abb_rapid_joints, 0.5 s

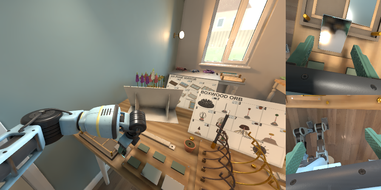R joints 37 129 31 123 142 -95 44, 308 -303 375, 0 0 -100, 0 -100 0, 110. L joints 115 33 -93 99 -110 103 141, 532 218 51, 8 38 -92, 97 -25 -1, 69. Torso joints 350. Base. Head 17 26. Camera 221 27 514, 86 26 -44, 29 -96 0
T_ROB_R: MoveAbsJ [37.2,128.7,31.3,122.5,142.3,-94.7,44.2], vmax, fine, tool0;
T_ROB_R: g_MoveTo 110.0;
T_ROB_L: MoveAbsJ [114.6,33.0,-93.4,99.4,-109.9,102.6,141.5], vmax, fine, tool0;
T_ROB_L: g_MoveTo 68.7;
Set_torso [349.6];
Set_base [0.0,0.0,0.0];
Set_head [16.9,25.9];

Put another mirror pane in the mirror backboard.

T_ROB_R: MoveAbsJ [37.2,128.6,31.3,122.6,142.3,-94.7,44.2], vmax, fine, tool0;
T_ROB_L: MoveAbsJ [113.2,33.9,-95.5,98.8,-111.7,99.5,140.5], vmax, fine, tool0;
Set_base [0.0,-0.1,0.0];
Set_head [16.8,25.9];
